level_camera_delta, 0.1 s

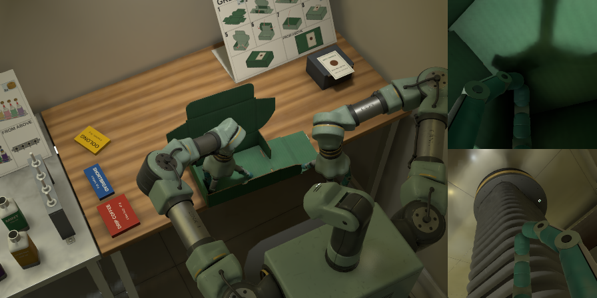R 256 1365 870, 16 97 -17, 64 -24 -73, 73, tips 0 -117 122, 8 4 147, -7 4 147. L -93 1445 949, -23 97 -3, 92 23 31, 72, tips 0 117 123, 7 -3 146, -7 -5 146. Base. Camera 2262, -3 80 60, 100 4 0

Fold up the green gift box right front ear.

R499502494499502500499t500500501i499499500m500500500 L500510499498500504497t500499501i499500499m500506499 B500500500
